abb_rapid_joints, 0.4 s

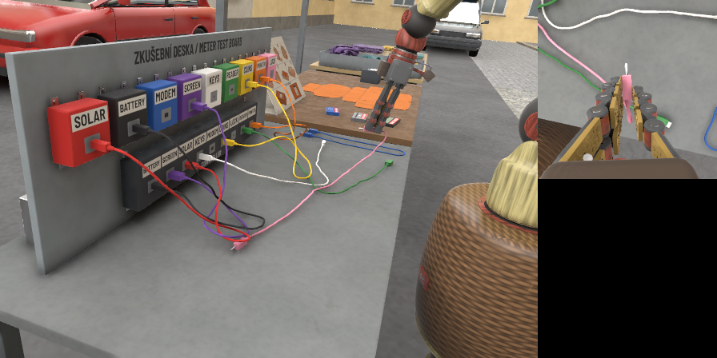R joints 58 -15 38 110 17 41 -69, 302 -336 137, 22 0 -98, -1 -100 -1, 11. Torso joints 107. Base. Camera 539 814 435, 3 -92 -39, -99 -7 8
MoveAbsJ [58.1,-15.1,38.2,110.5,16.8,40.8,-69.4], vmax, fine, tool0;
g_MoveTo 11.4;
Set_torso [107.3];
Set_base [0.0,0.0,0.0];

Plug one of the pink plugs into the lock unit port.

MoveAbsJ [60.5,-11.1,36.9,105.6,16.2,43.2,-69.6], vmax, fine, tool0;
g_MoveTo 8.9;
Set_base [0.2,-0.1,0.0];
